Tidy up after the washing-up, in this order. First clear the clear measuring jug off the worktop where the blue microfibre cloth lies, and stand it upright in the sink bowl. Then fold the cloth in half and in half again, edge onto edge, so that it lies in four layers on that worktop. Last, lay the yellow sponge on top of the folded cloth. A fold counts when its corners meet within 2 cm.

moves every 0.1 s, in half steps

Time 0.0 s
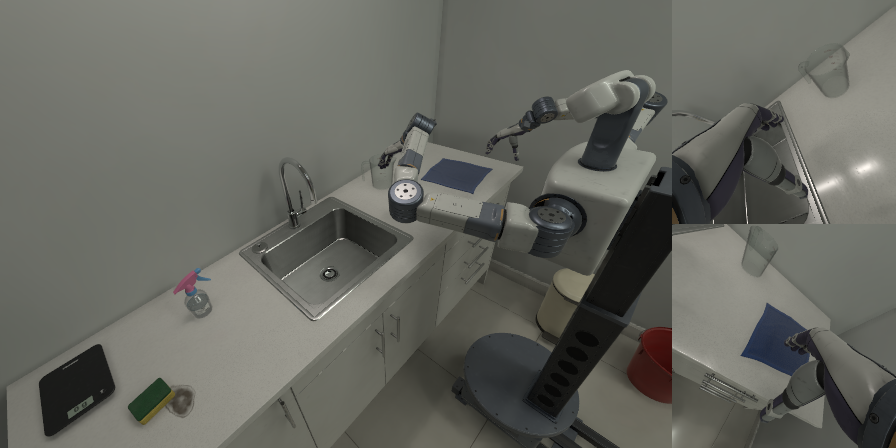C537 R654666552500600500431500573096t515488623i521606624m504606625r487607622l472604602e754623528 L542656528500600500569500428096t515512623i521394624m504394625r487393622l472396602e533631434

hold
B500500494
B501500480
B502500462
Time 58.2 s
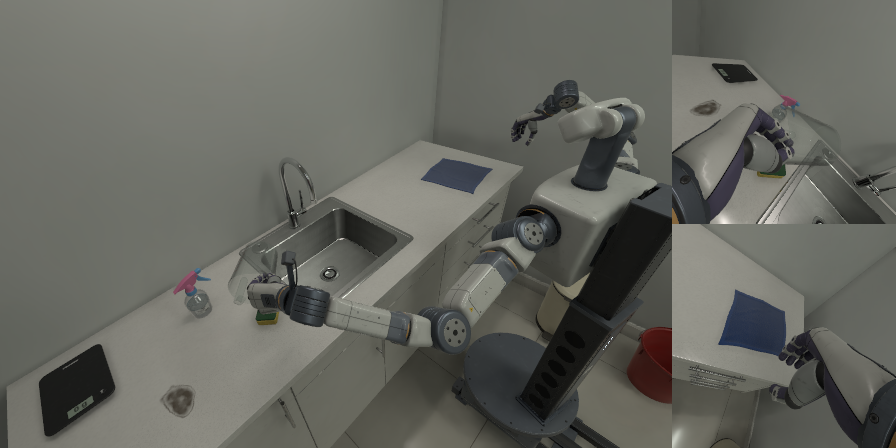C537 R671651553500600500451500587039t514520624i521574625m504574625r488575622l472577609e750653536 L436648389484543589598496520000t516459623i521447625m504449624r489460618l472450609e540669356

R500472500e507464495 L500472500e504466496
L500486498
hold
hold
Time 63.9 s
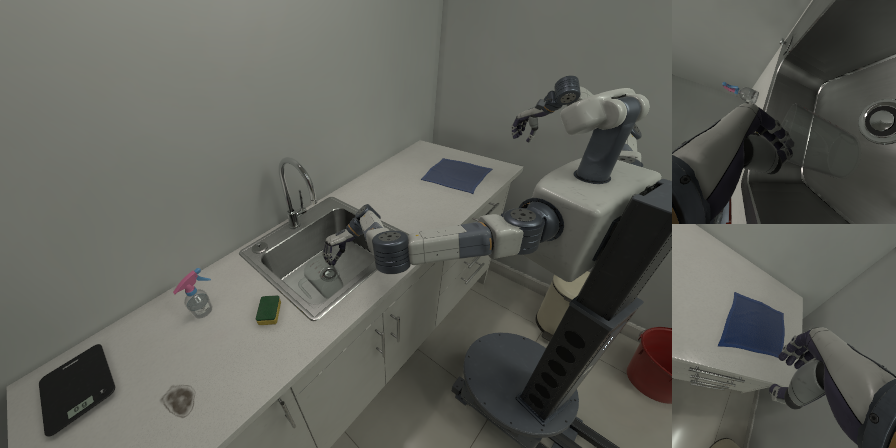C537 R671649553500600500451500587039t514520624i521574625m504574625r488575622l472577609e751648535 L470715467475588460597524494000t513459623i521448625m503445626r489457619l472450609e519652406

L512518503497494512500
L523518507497498512500
L525514507499498512500
L523514507497500512500
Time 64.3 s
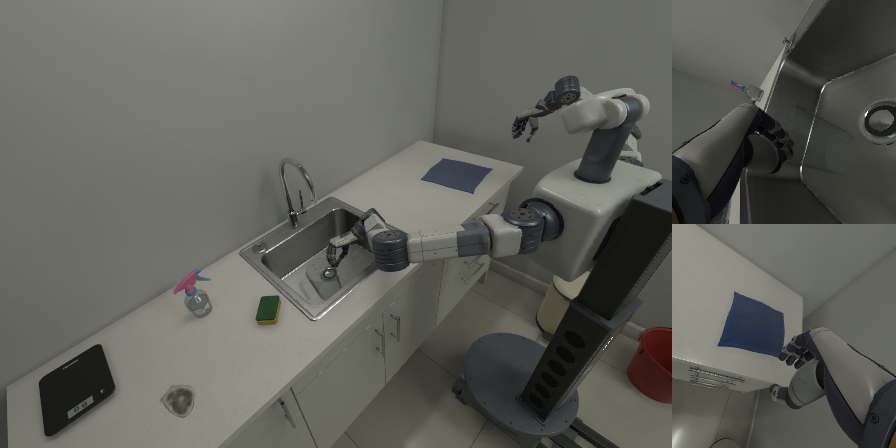C537 R671649553500600500451500587039t514520624i521574625m504574625r488575622l472577609e751648535 L473719468470585458595531496000t514459623i521448625m504446626r489457619l472450609e519654409

L521514506497500510500
L518510504497500508500
L508506501
L502502500
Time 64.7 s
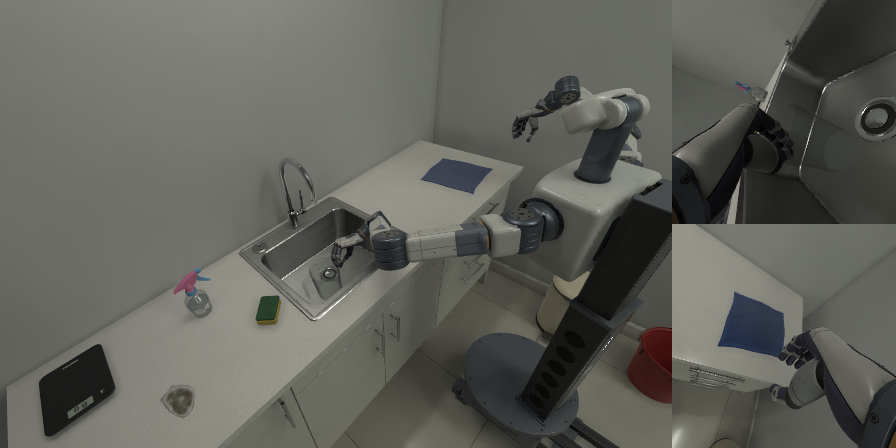C537 R671649553500600500451500587039t514520624i521574625m504574625r488575622l472577609e751648535 L476721469465583457593536495000t514460623i521448625m504447626r489457619l472450609e519655412

hold
hold
L502500500500500502500
L506504501500500504500
L508506501500500504500
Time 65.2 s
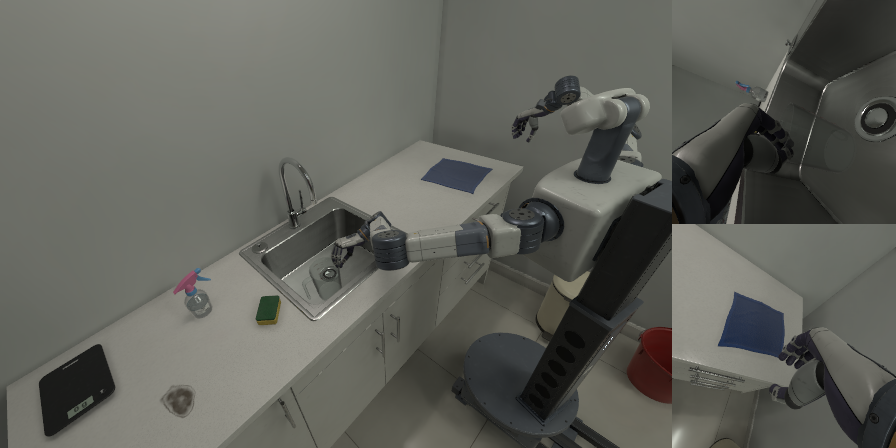C537 R671649553500600500451500587039t514520624i521574625m504574625r488575622l472577609e751648535 L476721469464583456593537495000t514460623i521448625m504447626r489457619l472450609e519656412

L510506503500500504500t505466482i497526485m502519487
L510506503500500504500
L510508503497500506500
L508508501
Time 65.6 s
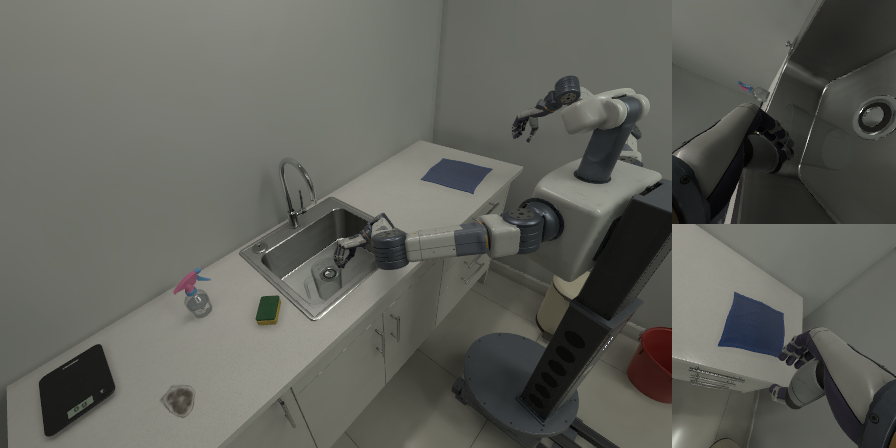C537 R671649553500600500451500587039t514520624i521574625m504574625r488575622l472577609e751648535 L478722469462581456592540495000t515460623i521448625m504447625r489457619l472450609e519657414

L504508500
L500500500
hold
hold
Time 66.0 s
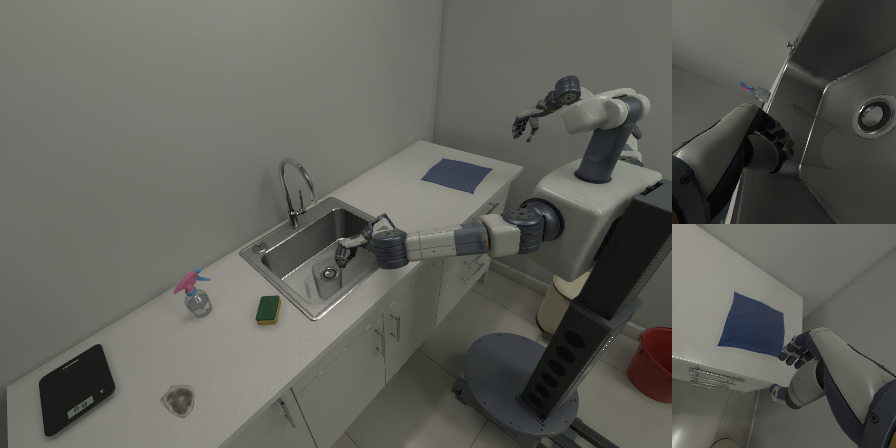C537 R671649553500600500451500587039t514520624i521574625m504574625r488575622l472577609e751648535 L478723469461581455591541495000t515460623i521448625m504447625r489457619l472450609e519657414

hold
hold
hold
Lt504470485i497522487m502516490
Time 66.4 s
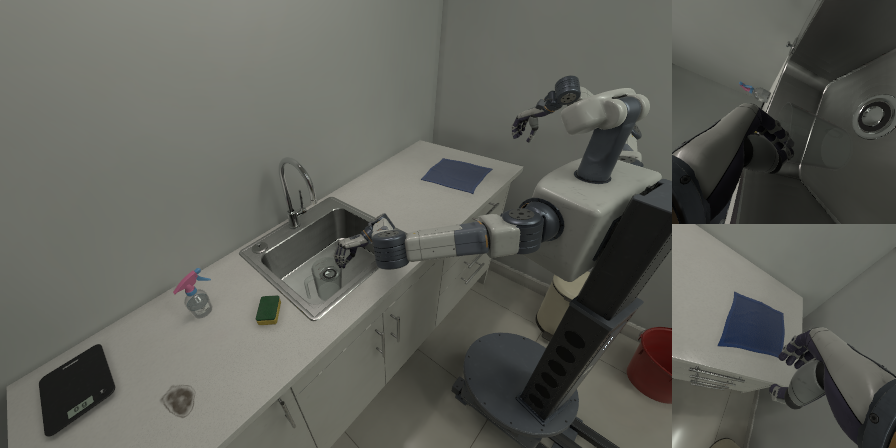C537 R671649553500600500451500587039t514520624i521574625m504574625r488575622l472577609e751648535 L478723469461581455591541495000t515460623i521448625m504447625r489457619l472450609e519657414

L500500498t501487495i499510496m501507496
Lt500501500i500499500m500499500r500499500l500499500
Lt500503500i500497500m500497500r500497500l500497500
Lt500504500i500496500m500496500r500495500l499495500
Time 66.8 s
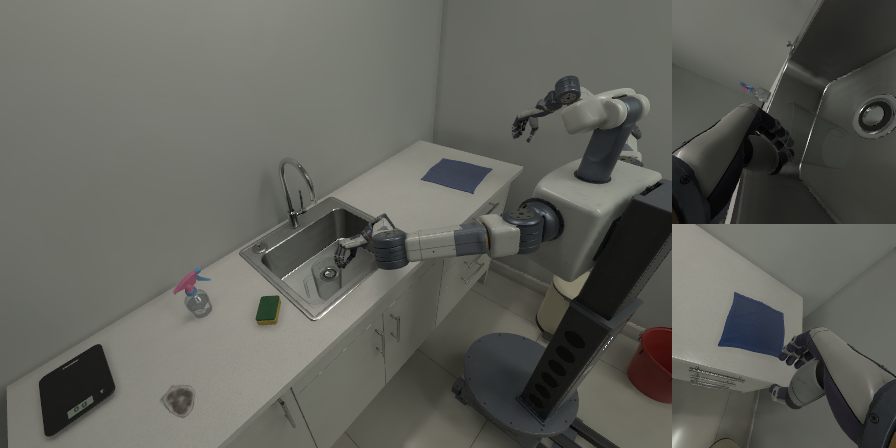C537 R671649553500600500451500587039t514520624i521574625m504574625r488575622l472577609e751648535 L478723469461581455591541495003t515463624i522446625m503444626r489455619l472448609e519657414

Lt500513500i500486499m500489499r499478503l500481500
Lt500513500i499487500m501487499r499481502l500483500
Lt500508501m500491500
Lt500502501m500497501r500493500l501496500
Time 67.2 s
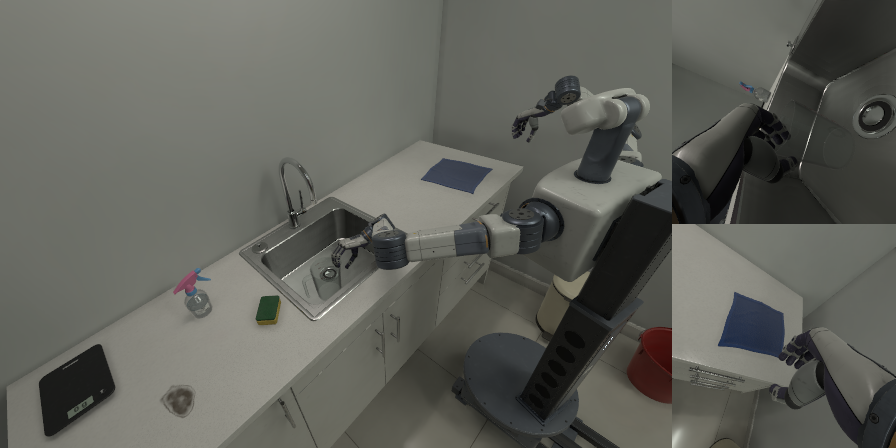C537 R671649553500600500451500587039t514520624i521574625m504574625r488575622l472577609e751648535 L478723469461581455591541495028t515475624i521433625m504432625r488436621l472431609e519657414

Lm500501500
hold
hold
hold
R501502506 L500472500
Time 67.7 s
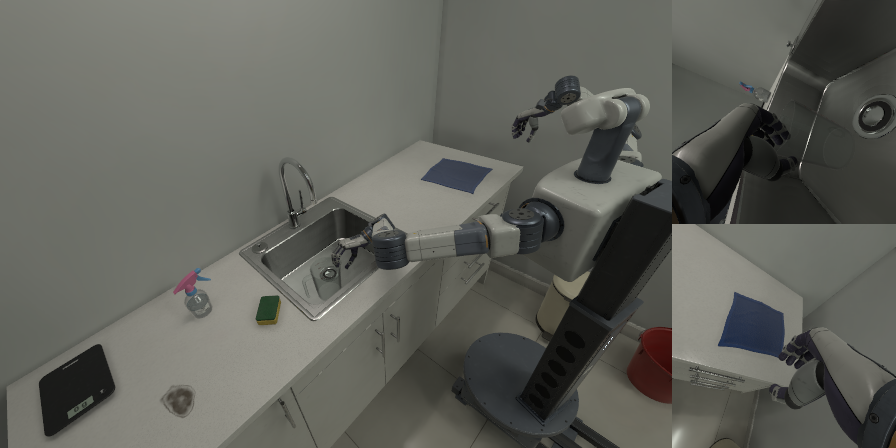C537 R671649553500600500451500587039t514520624i521574625m504574625r488575622l472577609e751648535 L478722469461581455591541494027t515474625i521432625m504433625r488432621l472430609e519657414

R505504513 L500442500
R508508519 L502404502
R511510525 L511386505m500499500r500499500l500499500
R512512536500504500500 L542390525504504496500e498464496
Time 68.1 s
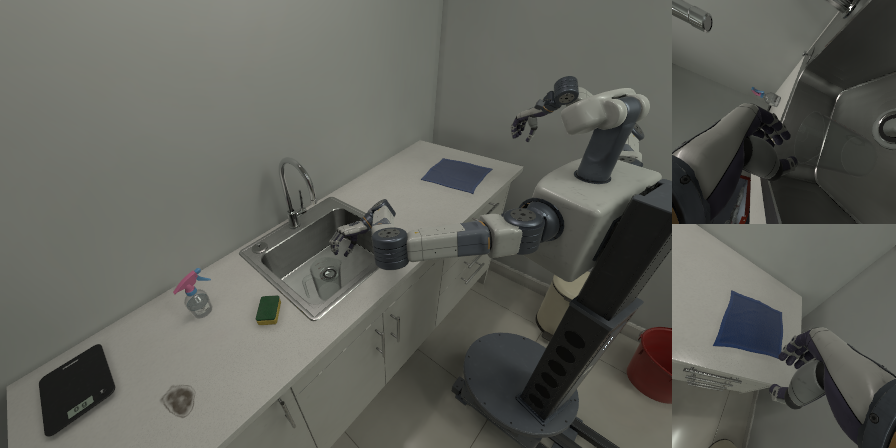C537 R672651557500600500452500588039t514520624i521574625m504574625r488575622l472577609e753649534 L480704470461581456591541495027t515474625i521432625m504432625r488432621l472430609e518652410

R515514544500510500500 L575414547507510493500t500502499i500498500m500498500r500498500l500498500e498468516
R515518548500512500500 L605450566507516491500e500480540
R517518548500514500500 L618476575507518489500t500503500i500498500m500498500r500498500l500498500e502490559
R515516548500514500500 L624490578509518489500e508472573
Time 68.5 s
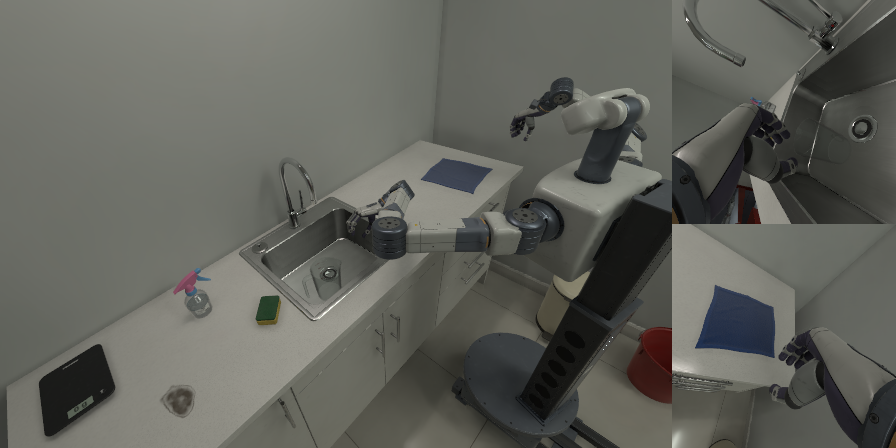C537 R675654566500600499459500591039t514520624i521574625m504574625r488575622l472577609e754650532 L500694483463586465593535487032t515477624i521430625m504430625r488430621l472428609e518648416

R515516546502514500500 L624492578509518487500t500502500i500498500m500498500r500498500l500498500e513454586
R517518546502514500500 L624492576509516489500t500501500e518452591
R517516546500514500500 L624492578509516487500t500502500i500498500m500498500r500498500l500498500e527460598
R515514546500512500500 L626494580509516489500e535454600
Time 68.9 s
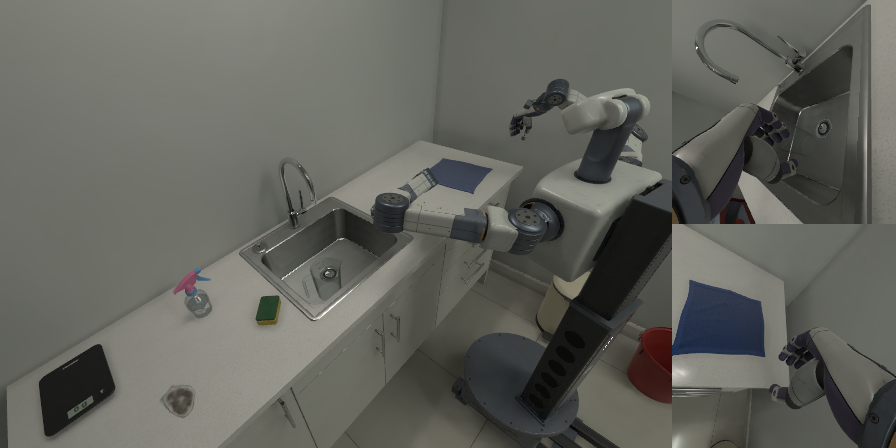C537 R678657574500600500467500594039t514520624i521574625m504574625r488575622l472577609e755651532 L522693496465590473593530479035t515478624i521428625m504428625r488428621l472426609e522640434

R512514542500512500500 L624496580507516489500t500502500i500498500m500498500r500498500l500498500e547440604
R514514540502512500500 L624498578507516489500e563426606
R514514538500512500500 L624498578507514489500t500502500i500498500m500498500r500498500l500498500e577418603
R514514538500510500500 L622500576507514489500e590426598
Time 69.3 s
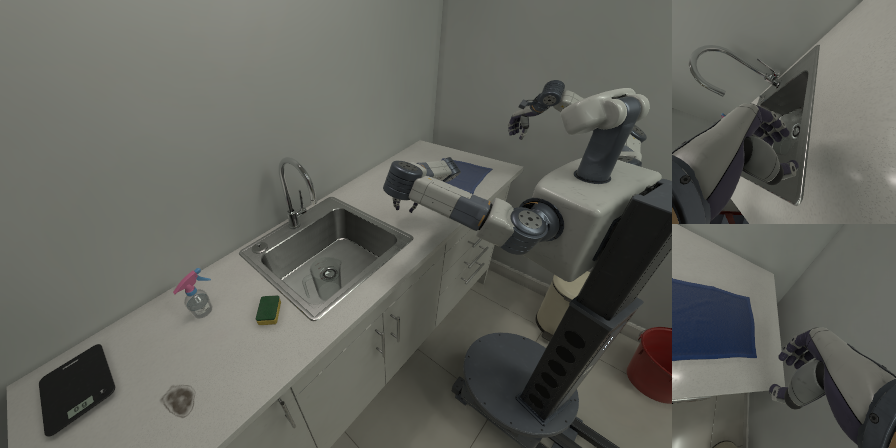C537 R681660583500600499475501597039t514520624i521574625m504574625r488575622l472577609e754652532 L550693514470594483592524470040t514480624i521426625m504426625r488425621l472424609e534626455

R512512538500510500500 L622502578507514489500e585458590
R512512536502510500500 L622504578507516487500e574492579
R510512533502510500500 L622506578506520485500e563510567
R510512533500510500500 L620508578506522483500e562516561
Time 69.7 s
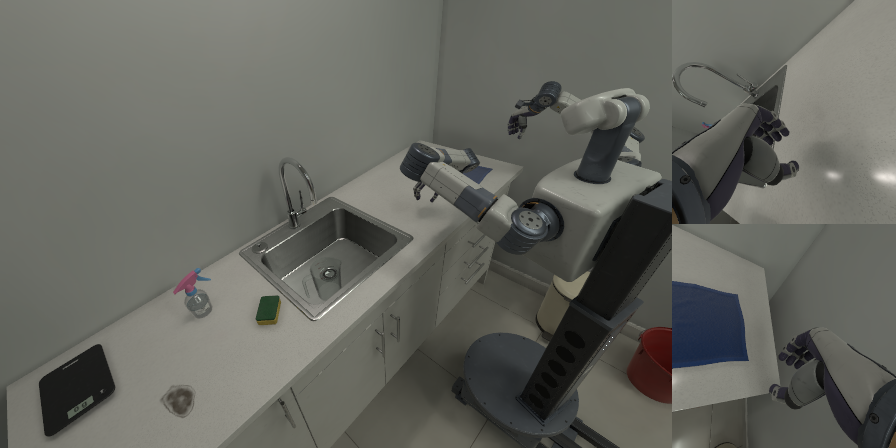C537 R683662590500600500482500598039t514520624i521574625m504574625r488575622l472577609e754653533 L574694530476597490590518460041t514481624i521425625m504425625r488425621l472423609e549622471

R510512533500508500500 L622508578506522483500e564522559
R510512533500508500500 L624508578506520483500e568522556
R511512531500508500500 L620508578504520482500e573522552
R511510531500508500500 L622510580504520482500e575534551
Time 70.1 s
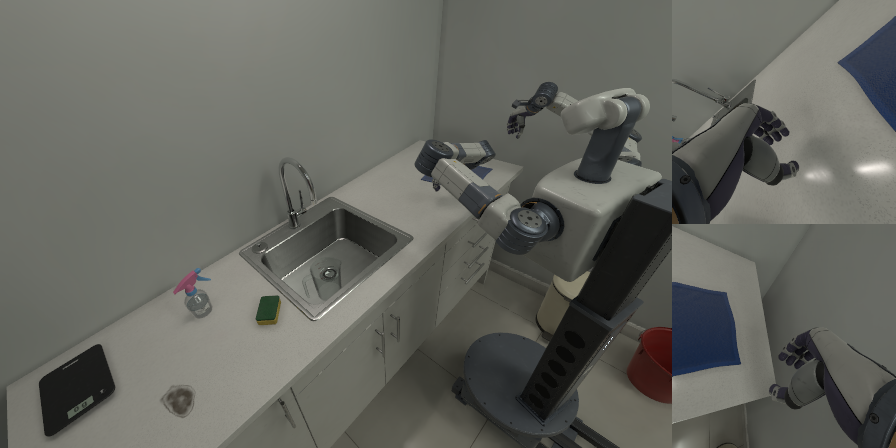C537 R685664597500600499488501599039t514520624i521574625m504574625r488575622l472577609e752654534 L599696546487599495585509448041t514481624i521425625m504425625r488425621l472423609e563626482

R511510531502508500500 L622510578506520485500e569570550
R511510529502508500500 L616510575506518485500e565596545
R509510527500508500500 L605510570506516487500e566600537
R506508521500506500500 L582510555505512489500e558570524
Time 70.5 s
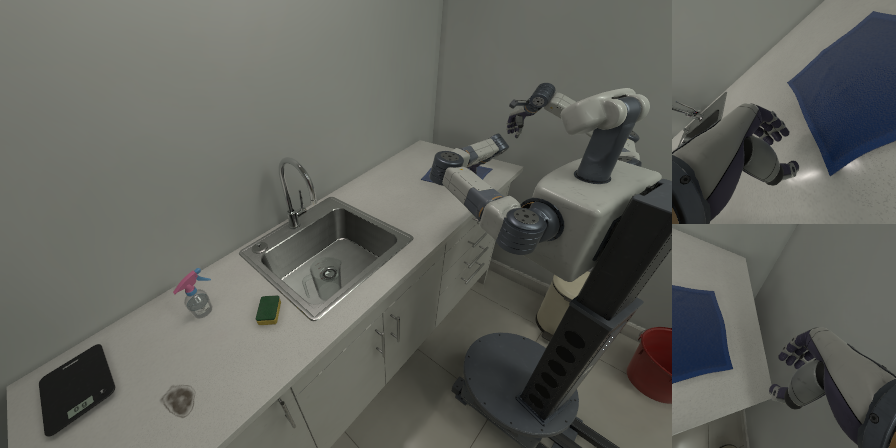C537 R687666603500600499493501600039t514520624i521574625m504574625r488575622l472577609e751654535 L622698560496600499579502439041t514481624i521425625m504425625r488425621l472423609e577641491

R504504515 L562508541505510492500e549538515
R503502508 L537504526e533512508
R502502504500502500500 L521502514502504498500e520502504
L509500507
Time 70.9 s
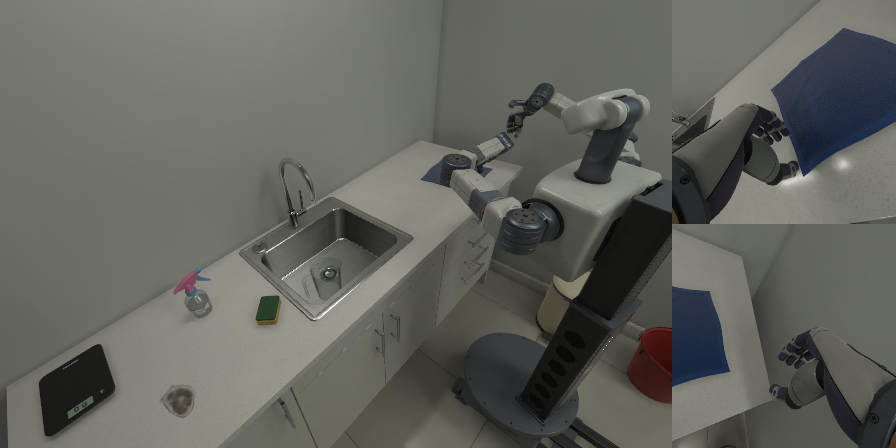C537 R688667604500600500494500600039t514520624i521574625m504574625r488575622l472577609e750655535 L629698565499600500576501436041t514481624i521425625m504425625r488425621l472423609e585646494

L502502502500500498500
L500500500
hold
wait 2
R496502500500500502500
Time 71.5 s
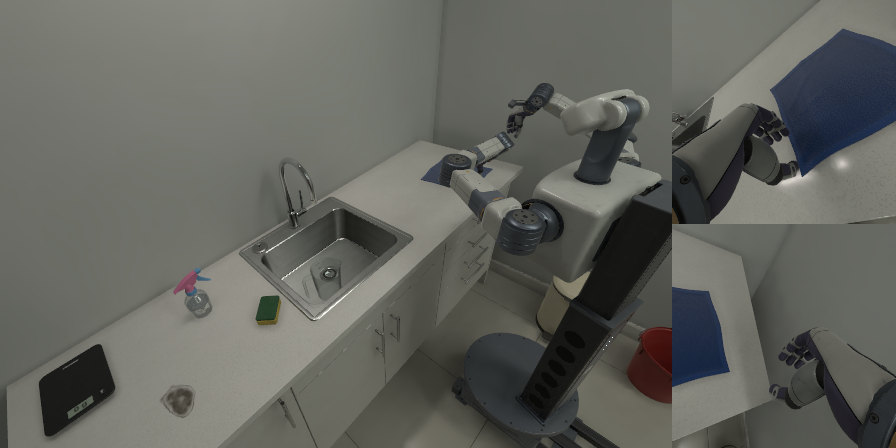C537 R688667604500600500495500600039t514520624i521574625m504574625r488575622l472577609e750655535 L629698565500600500577500436041t514481624i521425625m504425625r488425621l472423609e586646494

R488504499499500508500e502496498
R478508496496502514500e504498496
R469510493496502520500e504500496
R461514490493504525500e504504496
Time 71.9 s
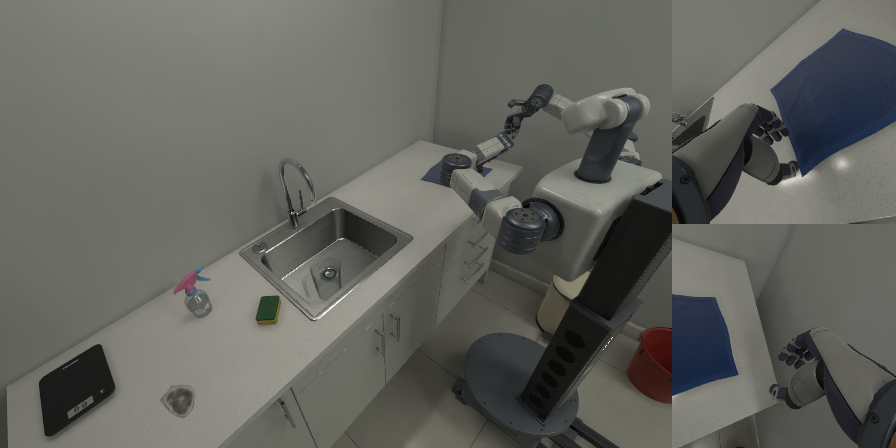C537 R684668603492600498495502600039t514520624i521574625m504574625r488575622l472577609e750655535 L629698565500600500577500436041t514481624i521425625m504425625r488425621l472423609e586645494

R451514487490504533500e504506496
R443516484485506541500e504506496
R436514479481508546500e504506496
R432510474476512550500e507506495
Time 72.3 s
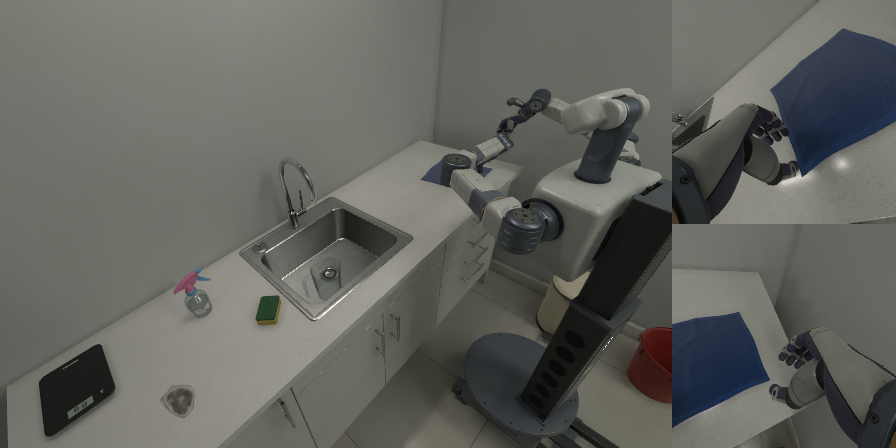C537 R672671600466594490498510600039t514520624i521574625m504574625r488575622l472577609e751656534 L629699565500600500577500436041t514481624i521425625m504425625r488425621l472423609e586645494

R427508468472516555500e505512494
R423502465465520561500e507514493
R424496463459522566500e511508491
R428488464450524569500e511506491
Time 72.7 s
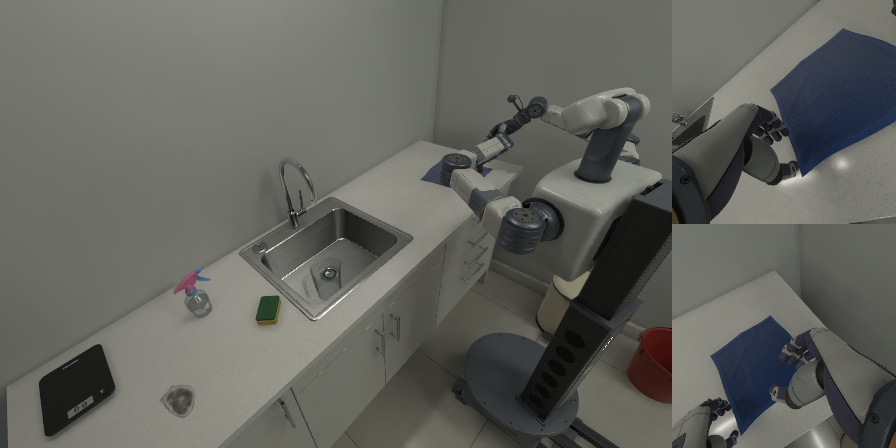C537 R656671593431569478502532595039t514520624i521574625m504574625r488575622l472577609e752658533 L629699565500600500577500436041t514481624i521425625m504425625r488425621l472423609e586645494

R433480466440528572500e509512491
R439472469432532573500e509510491
R446466476423534574500e511510489
R459464485413536575500e511510489
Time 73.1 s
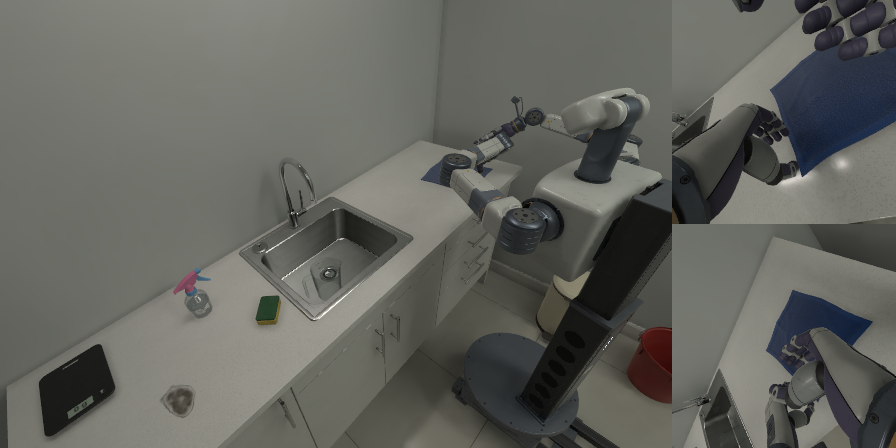C537 R642663587404516477494570571039t514520624i521574625m504574625r488575622l472577609e754660531 L629698565500600500577500436041t514481624i521425625m504425625r488425621l472423609e586645494

R472464499405538574500e511510489
R487468513397542573500e513508487
R499470526389542574500e513508487
R516470538383544580500e516504486
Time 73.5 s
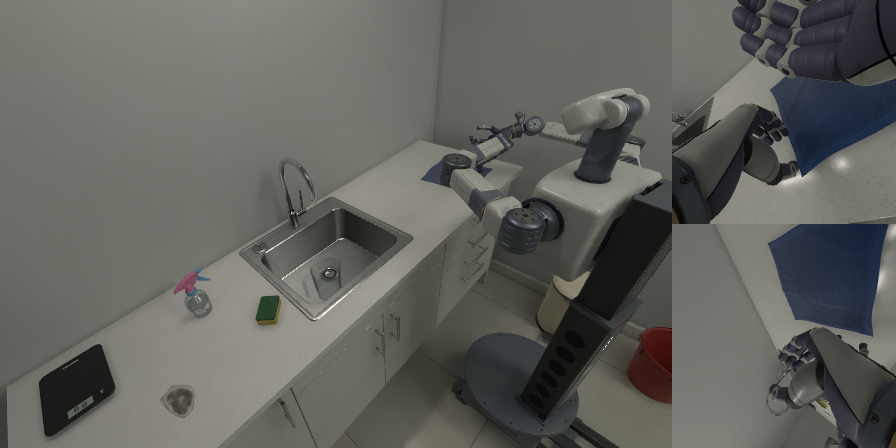C537 R639655590409461513464591519039t514520624i521574625m504574625r488575622l472577609e757662529 L629698565500600500577500436041t514481624i521425625m504425625r488425621l472423609e586645494

R535468550382544582500e518500484
R556460558384544584500
R574452560386544588500
R590446560389544592500
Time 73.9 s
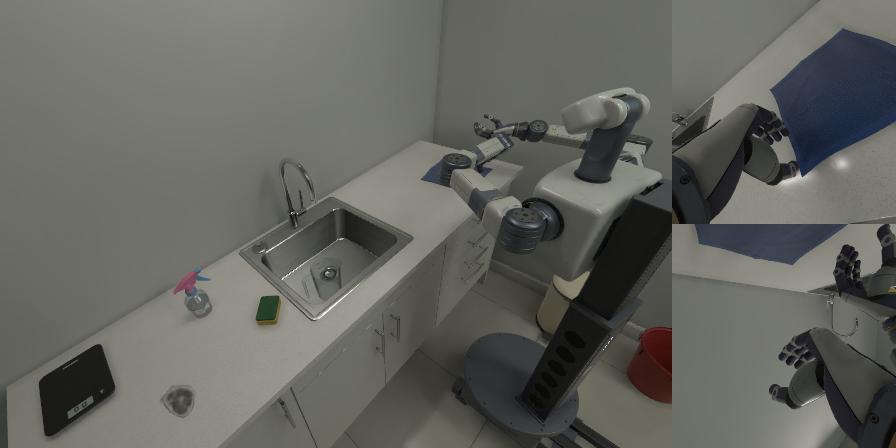C537 R650647603450455574418551475039t514520624i521574625m504574625r488575622l472577609e761660526 L629698565500600500577500436041t514481624i521425625m504425625r488425621l472423609e586645494

R599452551395544593500
R606464544399544596500
R603484529403544596500e529468473
R603504517405544596500
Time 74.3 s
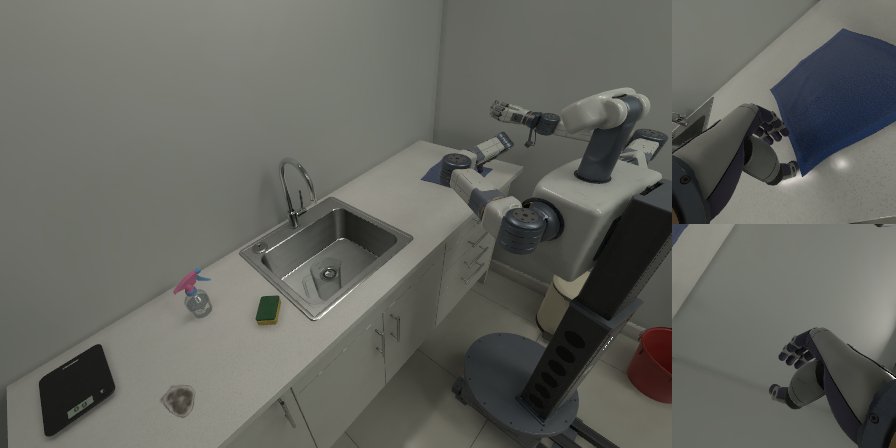C537 R672642613493501600403476493039t514520624i521574625m504574625r488575622l472577609e766654520 L629699565500600500577500436041t514481624i521425625m504425625r488425621l472423609e586645494

R598518505411546595500
R589532492416548589500
R578544482421548582500
R565554479426546568500
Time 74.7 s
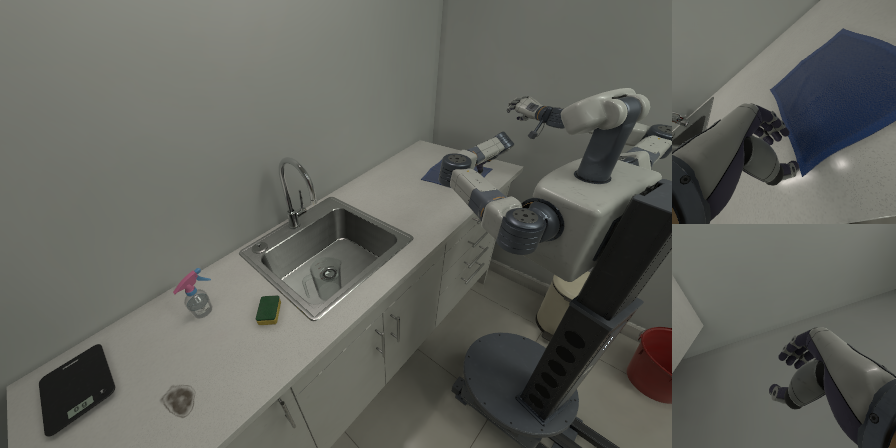C537 R691649611504558582440436548039t514520624i521574625m504574625r488575622l472577609e771649514 L629698565500600500577500436041t514481624i521425625m504425625r488425621l472423609e586645494

R544566487430540551500
R514576502437526527500
R480584518443506506500e460526552
R453588525449490490500e444530566
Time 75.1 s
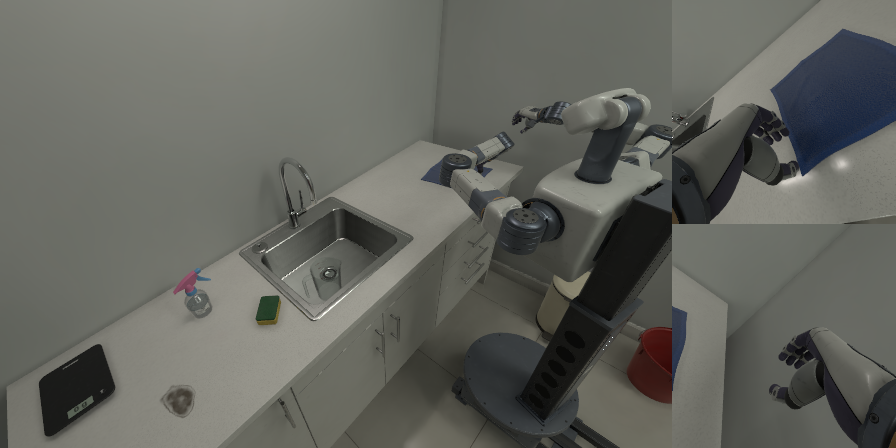C537 R695665610501588548465455582039t514520624i521574625m504574625r488575622l472577609e769651518 L629698565500600500577500436041t514481624i521425625m504425625r488425621l472423609e586645494

R439582523457478485500e438532566
R436574515465472486500e440538556
R437566505469468491500
R438560499470468495500
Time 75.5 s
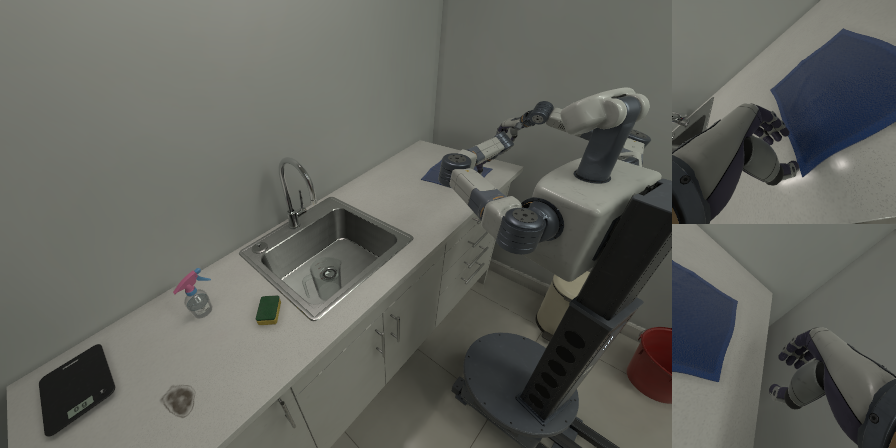C537 R682680612503597524448481583039t514520624i521574625m504574625r488575622l472577609e757658530 L629698565500600500577500436041t514481624i521425625m504425625r488425621l472423609e586645494

R442552496474470495500 L500502500
R444544494478472498500e453528529
R451538491482476500500e457530523
R455532489484478500500e464524518
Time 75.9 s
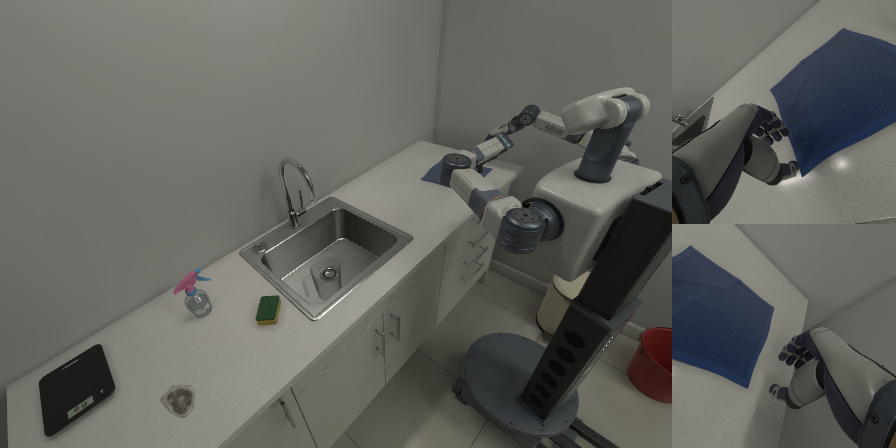C537 R671690610501600508432495573039t514520624i521574625m504574625r488575622l472577609e747663536 L629699565500600500577500436041t514481624i521425625m504425625r488425621l472423609e586645494

R463526490488480501500
R471518491492484501500
R479514494494490501500
R487508494496494502500
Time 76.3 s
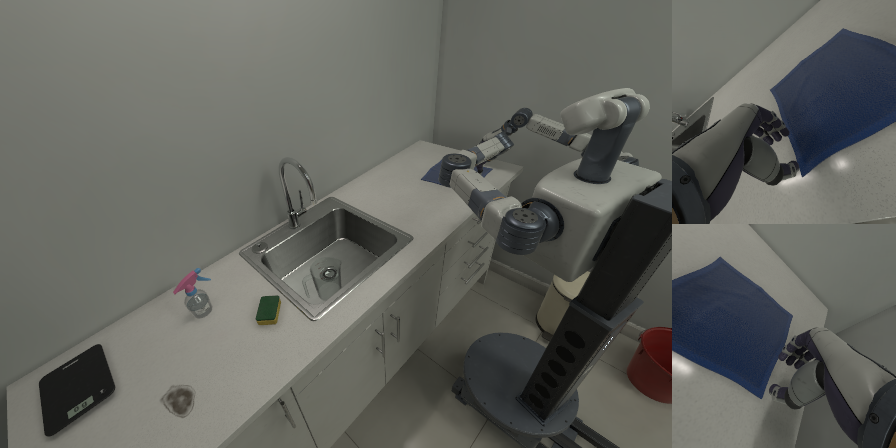C537 R665694608500600501424500565039t514520624i521574625m504574625r488575622l472577609e742665538 L629699565500600500577500436041t514481624i521425625m504425625r488425621l472423609e586645494

hold
hold
hold
R502524500 L500518500
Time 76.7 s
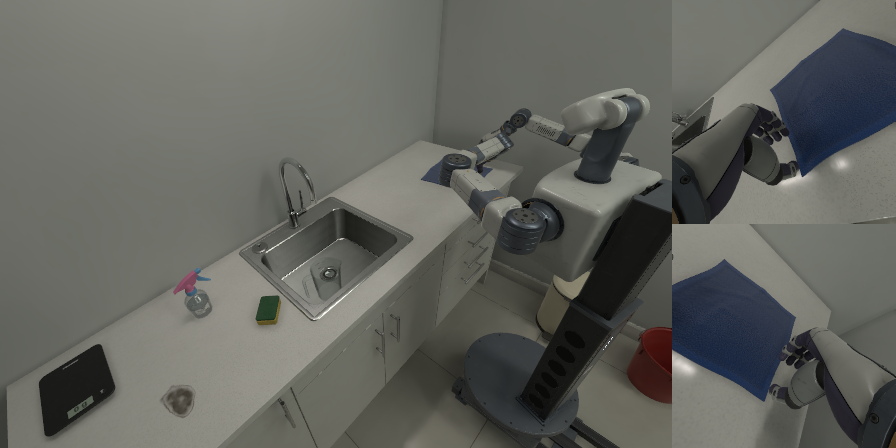C537 R664695608500600500423500564039t514520624i521574625m504574625r488575622l472577609e742665539 L629699565500600500577500436041t514481624i521425625m504425625r488425621l472423609e586645494

R504548502 L498536500
R506566503e505514494 L498550502e500540500
R506564503e503520492 L500548502e498548500
R504556500500498500500 L500544500e502544498
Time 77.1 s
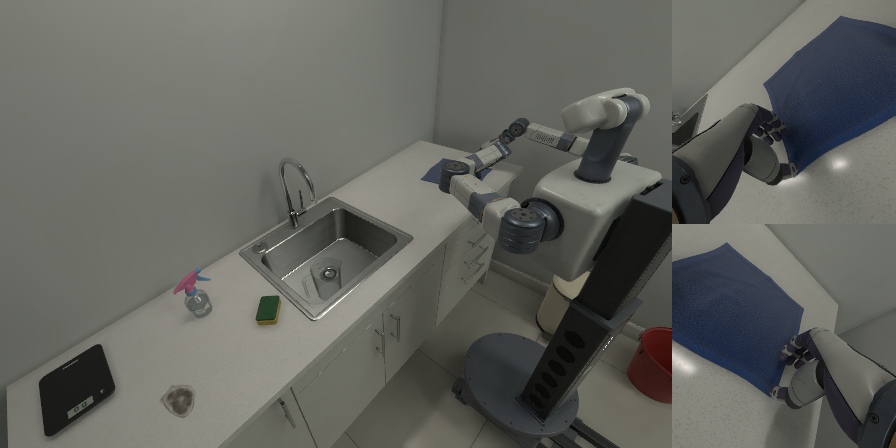C537 R665707608500600500423500564039t514520624i521574625m504574625r488575622l472577609e743669537 L629708565500600500577500436041t514481624i521425625m504425625r488425621l472423609e586652494

R502544500 L500534500
R502524500500500500500 L498520500
R500510500
Lt501500500
Rt501499500
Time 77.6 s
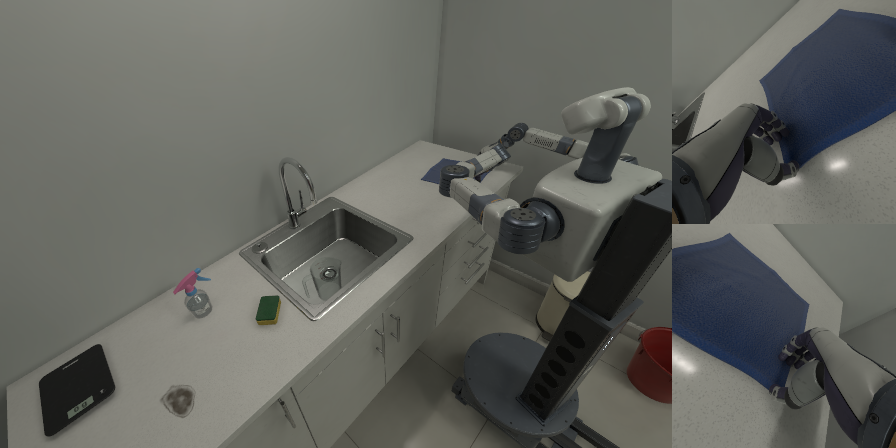C537 R665711608500600500423500564040t515519625i521574625m504574625r488575622l472577609e743671536 L629711565500600500577500436041t515481624i521425625m504426625r488425621l472423609e586656494

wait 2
Rt500499501
R500504500 L500504502
R500506500i501501500m499501501 Li500501501
R500508500 L500506500m501500501
hold
R500508502 Lt500500501
Rt501501500i500499500m501500500r500495500l500495500 L500508502t500496500i500504499m500504500r500504500l500504500
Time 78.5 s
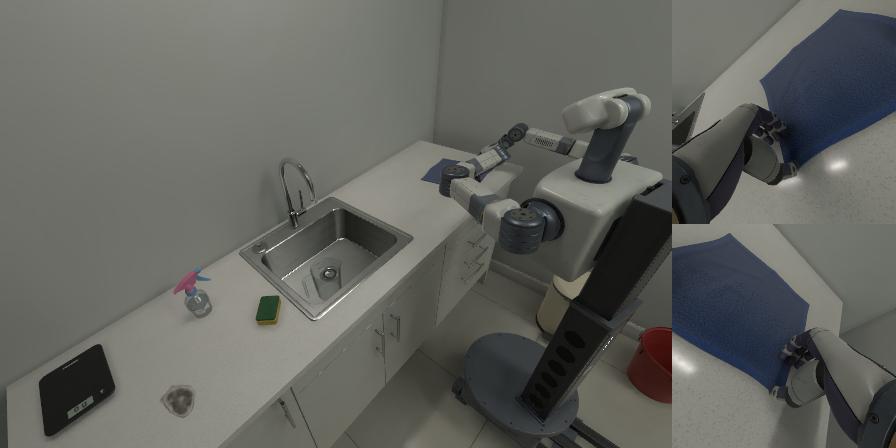C537 R665711608500600500423500564040t515519625i521574625m504574625r488575622l472577609e743671536 L629711565500600501577501436040t515481624i521426626m505426626r488425621l472423609e586656494

R498510504t501515497i499493499m500496499r500494500l500493500 L498508504t501486498i500510498m500505499r500508500l500508500
R495510506t503529492i499486497m500492498 L495508506t502471491i499518495m500509497r500508500l500508500
R495510508t504541483i499478494m500488497r500497500 L493508507t504459482i499524492m500512496r500506500l500506500
R495508508t504534483i500480494m501488497r500496500l500496500 L493506507t504467484i499520493m500511497r500505500l500505500
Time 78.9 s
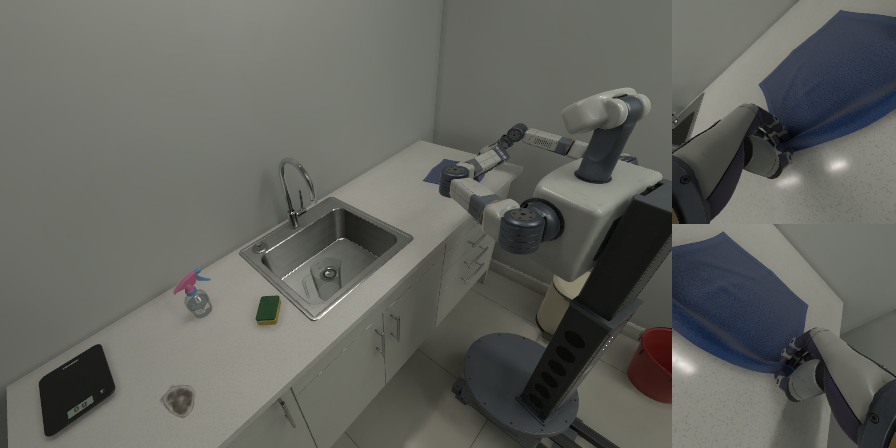C537 R665712608500600500423500564011t517540620i520564623m504568624r488569622l472571609e742671537 L628712566500600500577500436008t516460620i520440623m505434623r488433621l472431609e586656494

R495506506t503522488i500483495m501490498r500494500l500495500 L495502506t503477488i500517494m500508498r500505500l500505500
R493506505i499482494r500495500l500495500 L493504505t503477488i500519494m500506499r500505500l500505500
R493508505t503522487i499481493m500492498r500495500l500495500 L493506507t503475486i499521492m500507498r500505500l501504500
R493510507t503524486i499480492m500491497r500496500l500496500 L491508507t503474485i498522492m500508498r500504500l501504500
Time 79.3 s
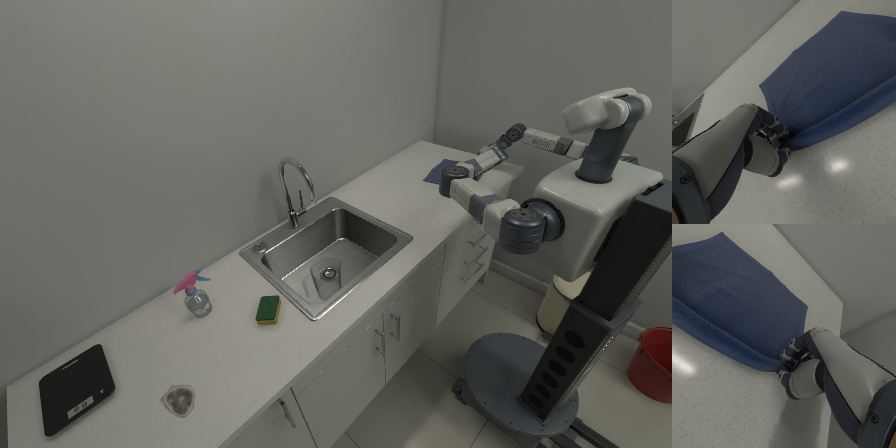C537 R664712609500600500423500564000t517547618i521562624m505561623r488562622l472564609e740672537 L627712567500600501577501436001t517456619i520440624m504441622r488440621l472438610e586656493

R493510507i499479492l500496500 L491508507t504473484i499523491m500508498r500504500l500504500
R493510507t503525486m500491497r500497500 L491508507t505472484m501508498r500503500
R495512506i498478492m500490497 Lt504471483i500524490m501509497r500503500l500503500
Rt503525485i499478491l500499500 Lt502470482m500508497r500503500l500503500
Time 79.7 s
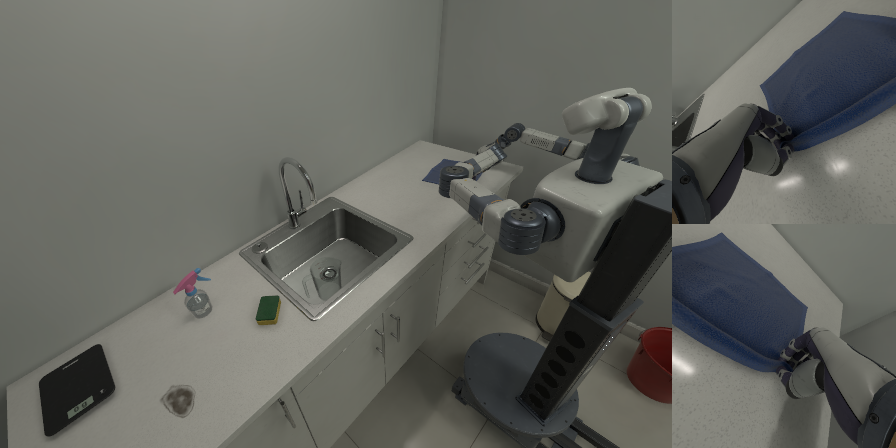C537 R662711610500600500423499564000t516547619i520562625m504560624r488558622l472561609e739672538 L626711567500600501577501436000t518456620i525442625m505444623r488444622l472442610e585656493

Rt504526484i500476490m500489496r500498500l500498500 Li494524490r500503500
Lt504469482i497525489m500509497l500502500
Rt503527484 Li498526489r500502500l500502500
Rm501489496r500499500l501499500 Lt504468481i497526488m501509496r500502500l500502500
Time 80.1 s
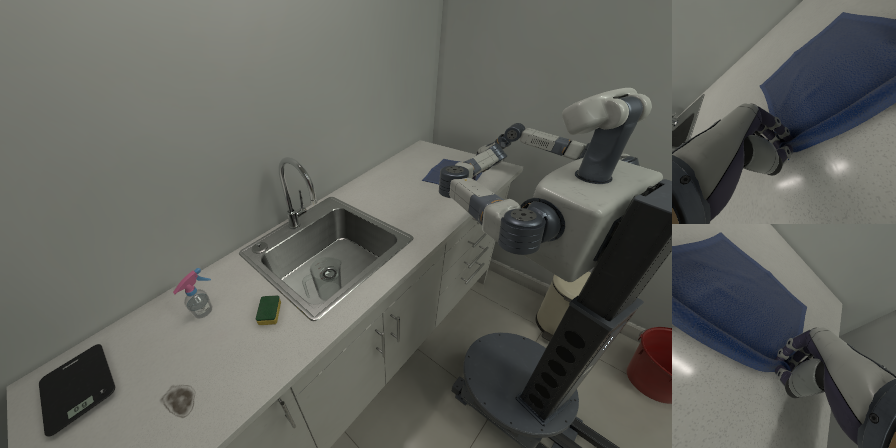C537 R663711610500600501423499564000t519548619i525561625m504558624r488557622l472559609e739672538 L626711567500600501577501436000t516456621i522442626m503445624r488447622l472445610e585656493

Rt502527483r500499500 L498510502t505467480i497527487m502510495r500502500l500502500
Rl500499500 Lr500502500l500502500
Rt501528483i494476490r500499500l500499500 Li498528487
R496500504 L495498506498500500500
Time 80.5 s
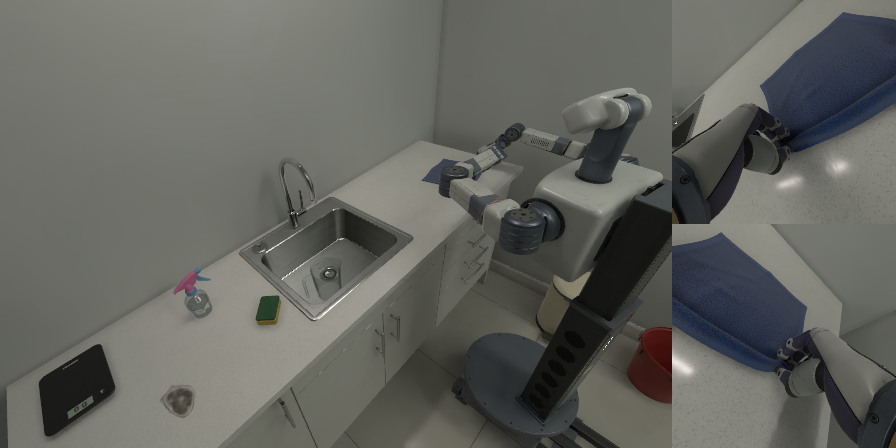C537 R663711610500600501423499564000t520548619i525561625m504558624r488556622l472558609e739672538 L626711567500600501577501436000t517456621i522441626m504445624r488450622l472448610e585656493

R489476509500498502500r500499500l500499500 L491474511500500502500
R482450516t502528482i495474489m501489495r500499500l500499500 L482448518500500504500t505466479m500511495
R476426521504500504500t502529482r500499500l500498500 L476428521502500504500
R467426525506500505500r500499500 L467428527504502504500i497529487
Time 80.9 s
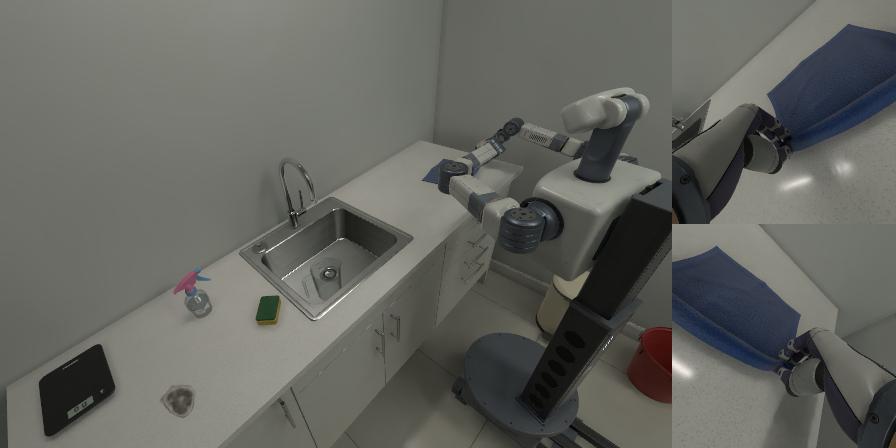C537 R660703613498600501423498564000t518548620i522562626m504558624r488554622l472556609e736670540 L623703570498600501576502436000t516456621i522441626m503445624r488450622l472448610e585652494

R456440533507500507500 L458440538505502507500r500501500l501501500
R449462545507500509500i498472488m500488495r500499500 L446460548507500509500t505465478m502512494
R442482554507500511500t503529481 L440480556509500511500i497530486r500501500l500502500e506484503
R442500554509500511500 L438500555509500511500m501512494r500501500e504496500
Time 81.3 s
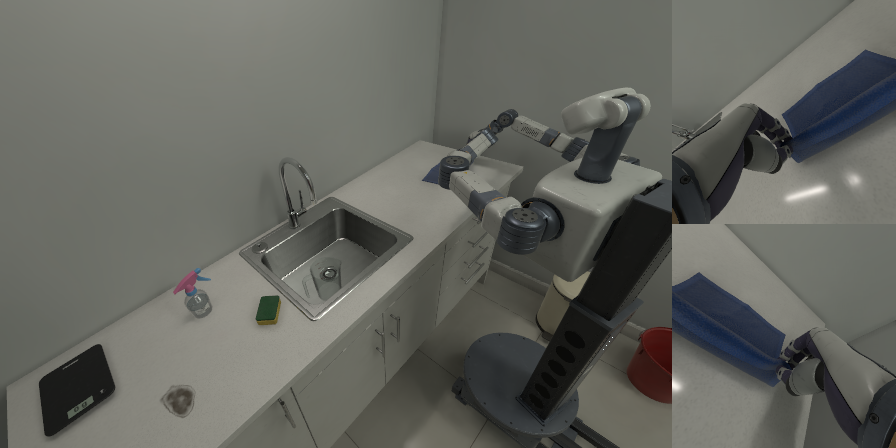C537 R650695621492600505423491563000t518549620i521563626m503558625r488553622l472555609e725668545 L613694579492600505576509435000t517456622i522442627m505445625r488451622l473449610e585647494

R442514548509502509500 L442514552509500509500e508506501
R451526541509502507500r500499500 L449526543509500509500t505464478r500501500
R460538532505500507500l500499500 L460536534507500507500
R473542525504500504500 L471542527504500504500e514538502
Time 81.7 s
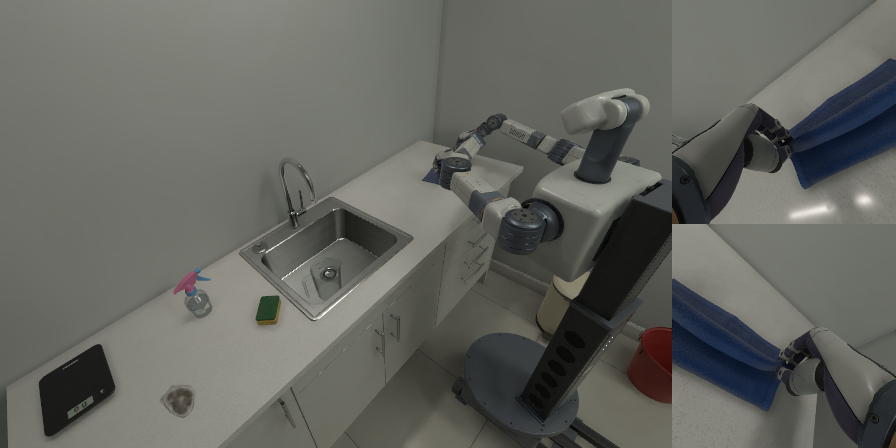C537 R640699630487599510424483563000t517549620i521563626m503558625r488553622l472555609e714670547 L603698588486599510575517436000t517456622i522442627m504445625r488452622l472450610e587649494

R480542518504500504500 L480542520504500502500t505463477i496531485m501513493r500501500e512540501
R487532511 L487534511l500501500
hold
R498502502
